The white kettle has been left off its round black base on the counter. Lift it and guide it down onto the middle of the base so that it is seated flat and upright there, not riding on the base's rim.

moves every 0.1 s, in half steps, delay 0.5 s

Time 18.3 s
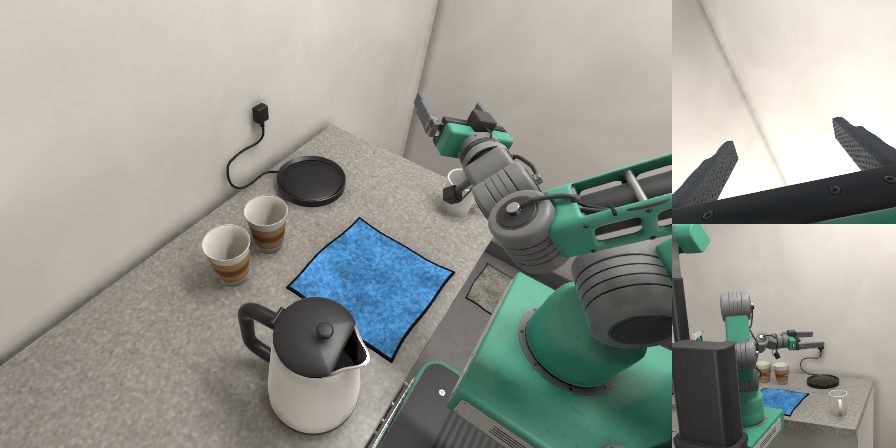C548 R556595416491507599402482492110e621544322

hold
R494504494496498501500
R483508487489496504494
R471514476482494508500
R462518468474492511496
R453524461468492511500
R448526456464492512496
R444528453464492512500
R446526452462492513496
R448526452461492511500
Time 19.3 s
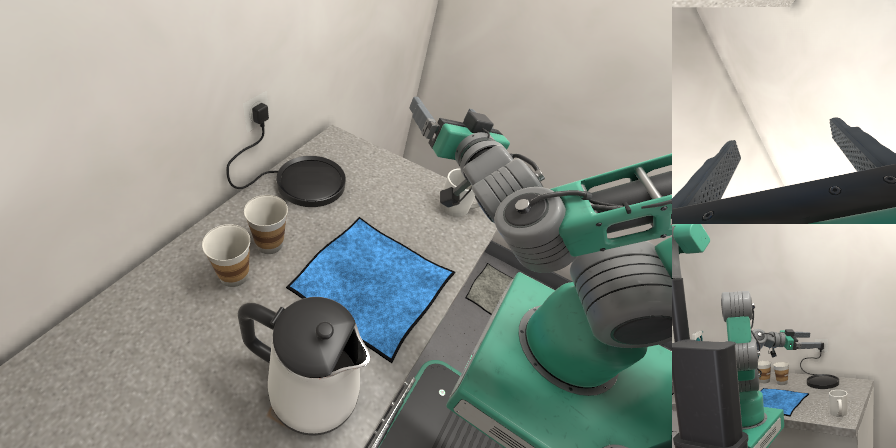C548 R551598412486518597403476491100e626544323

R448526452461492511496
R446526451461494511500
R448526450461494511496
R448524450461496511500
R448524452461496509496
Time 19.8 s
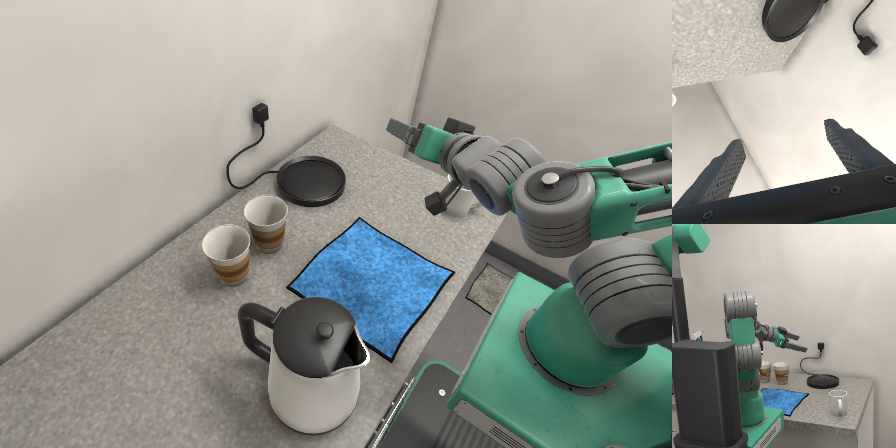C548 R538605400477545586407463495092e629543324

R448524452460496507500
R450524449460498507496
R450522449460498507500
R450522449460498507496
R450524449460500505500
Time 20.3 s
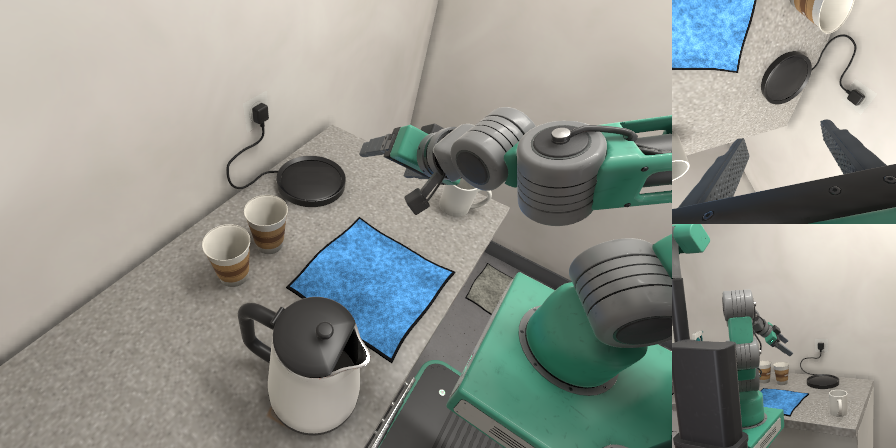C548 R524611387469568566411455505080e627542322

R450524449460500505495
R450522449460500505500
R450520449459500503496
R450520449458500501500
R450522449458500501496
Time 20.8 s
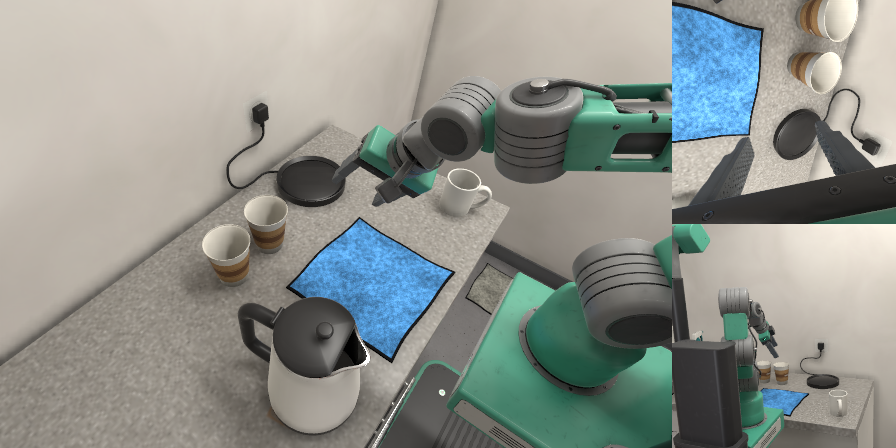C548 R511617374465585539413455520072e620540321

R451522447458502501500
R451520447460502499496
R449518447459502497500
R449520447459502497496
R449520447457502497500
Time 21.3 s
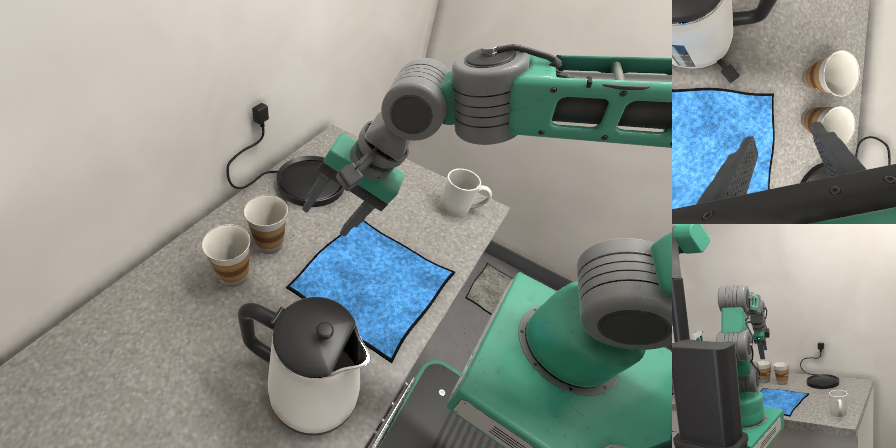C548 R499622362464593511414462534059e610539322

R450518449459500497497
R453516452461500496500
R456514456463500495500
R464512461469502495500
R474510471475502495500
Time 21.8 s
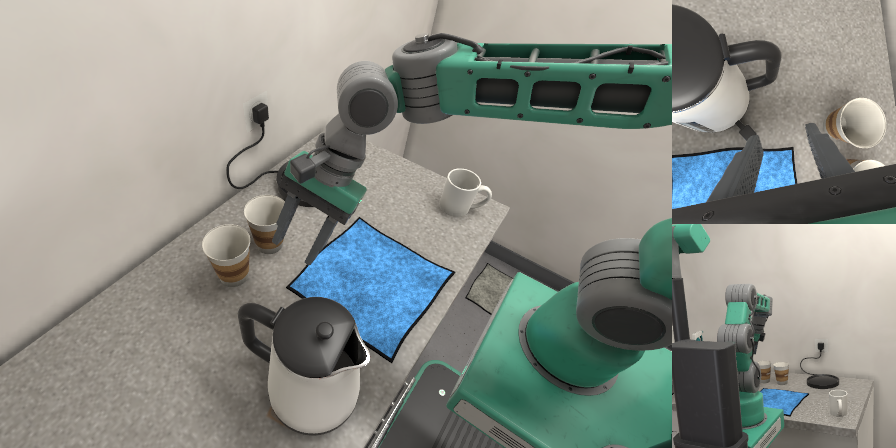C548 R486627348466592480414479546051e593540330

R484506482484500497500
R493502492492500501497
R497500499498500501497
R500500500500500500497
R500500500500500500497
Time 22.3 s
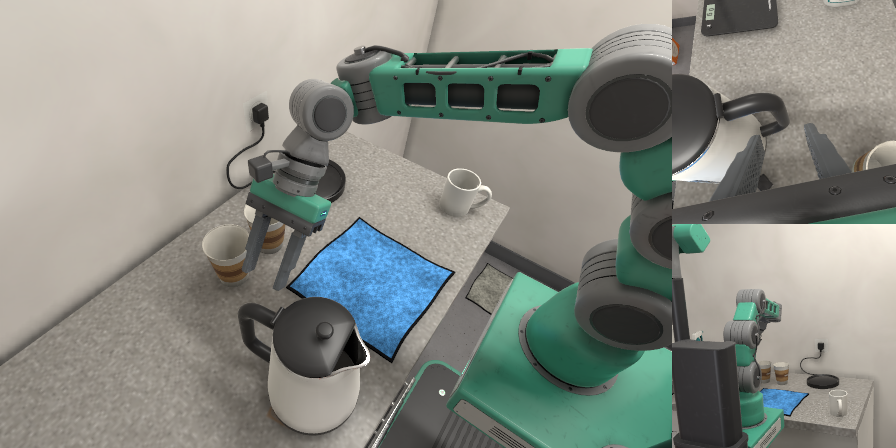C548 R475630337470584454414497550048e574546342

hold
hold
hold
R498504501
R497516492
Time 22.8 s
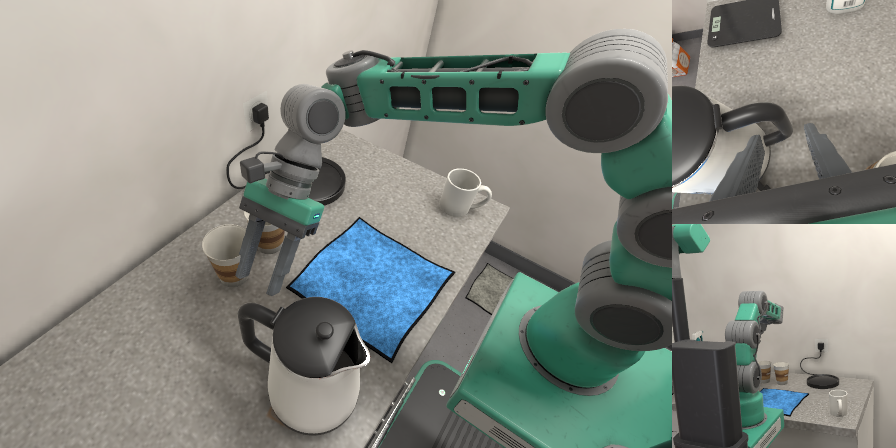C548 R474631336471582450413500550045e571548344

R495532485
R492548475
R488558470500500500497
R484562465
R482558464
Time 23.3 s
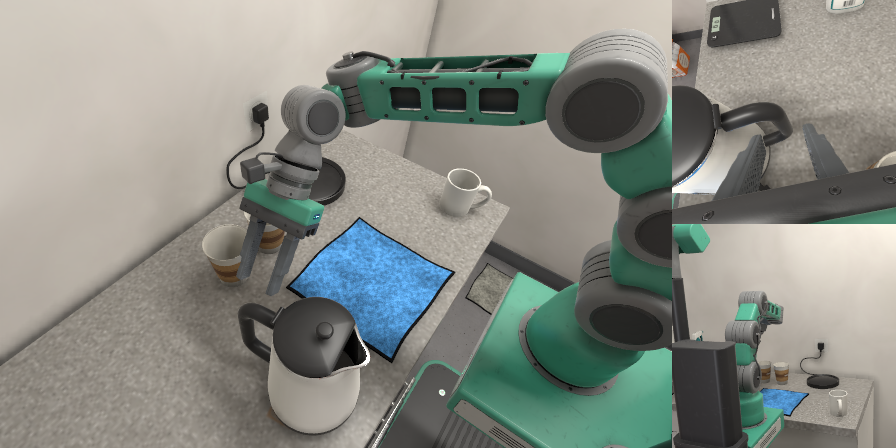C548 R474631336471582450413500550045e571548344

R483552468
R485544473
R487532481501500502494
R491524486
R496512493
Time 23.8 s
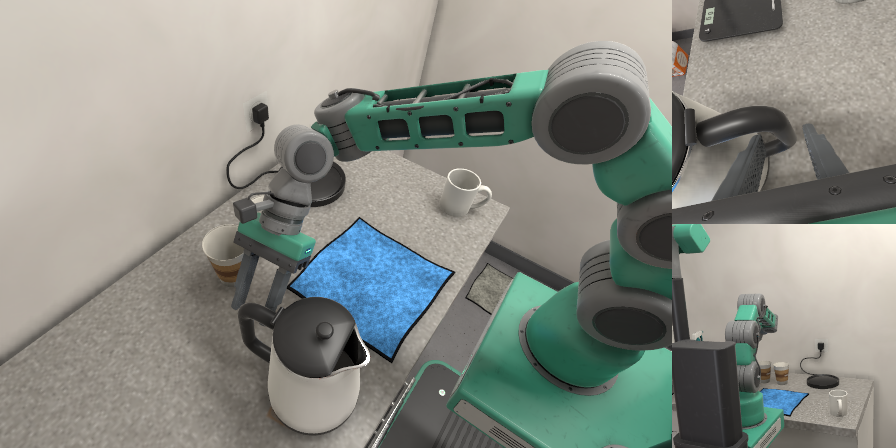C548 R471646327472582450413501550045e566552342

hold
hold
R500498500500500500464
hold
hold
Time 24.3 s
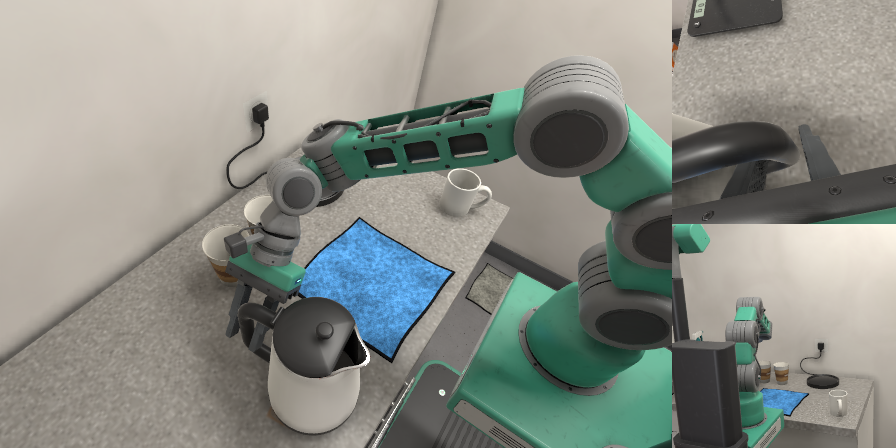C548 R468654323471582450413500550036e562555341

hold
hold
hold
hold
R502496499
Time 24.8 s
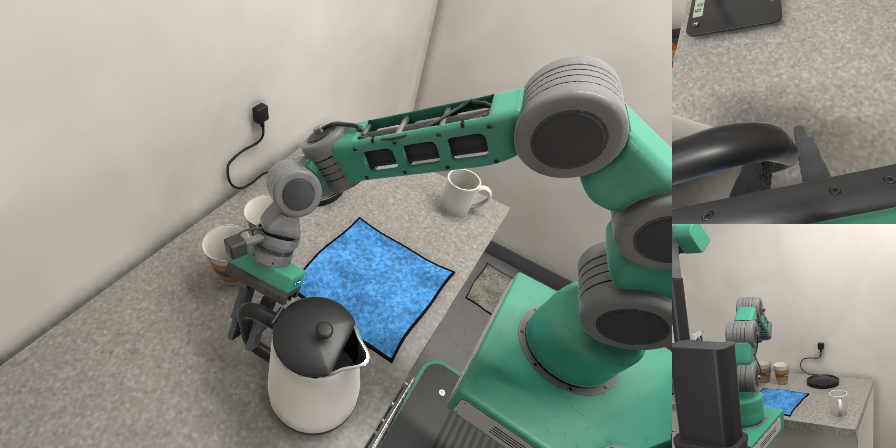C548 R467654323471582450413499550025e563555341

R502490499
R502480499
R502466499
R502454499
R503446501495500491500
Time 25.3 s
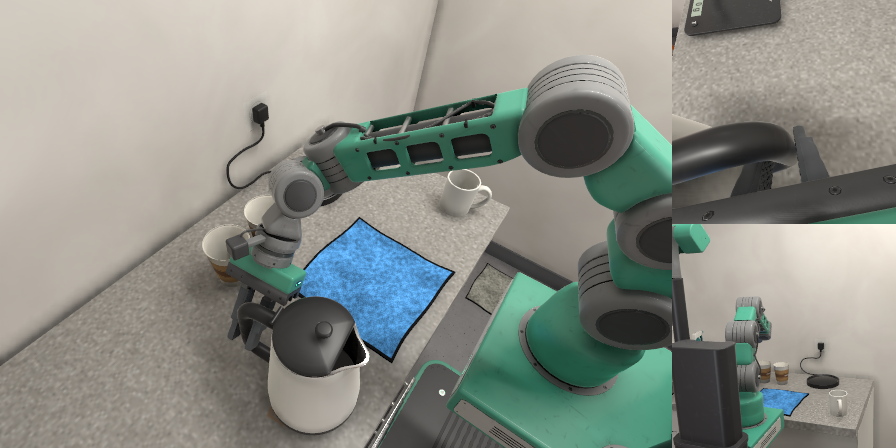C548 R467654323470582451413498550024e563554341

R503450501
R504460501
R504478501
hold
hold
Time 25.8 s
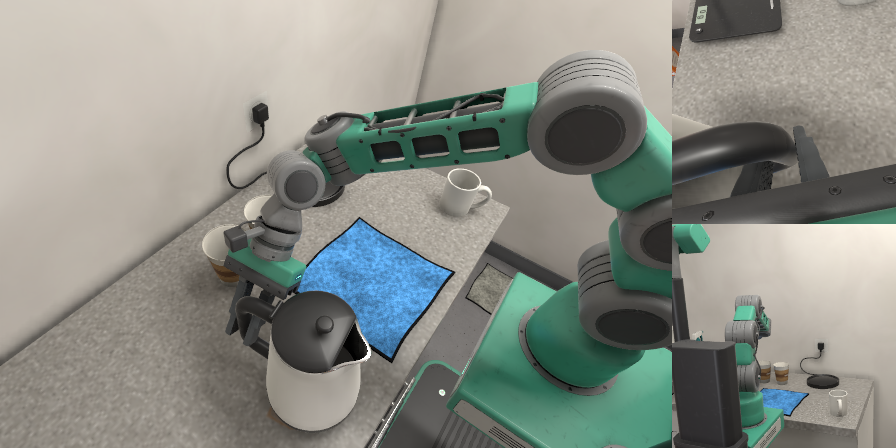C548 R467648323469582451413497550024e565553340

R504494499495500491500
hold
hold
hold
hold
